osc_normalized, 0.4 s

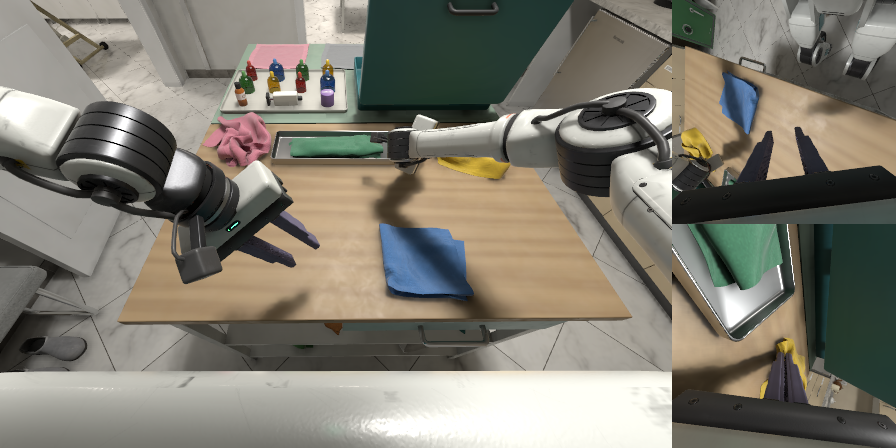R 739 -264 849, 69 -50 -53, 43 -31 85, 2. L 342 59 948, 16 -42 -89, -43 78 -45, 40. Base. Head 0 55. Camera 142 0 1310, 57 0 -82, 0 -100 0

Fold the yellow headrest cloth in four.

[-0.039, 0.025, 0.084, 0.000, 0.000, 0.000, 0.96, 0.000, 0.000, 0.000, 0.000, 0.000, 0.000, 0.37, 0.000, 0.000, 0.000, 0.000, 0.000]
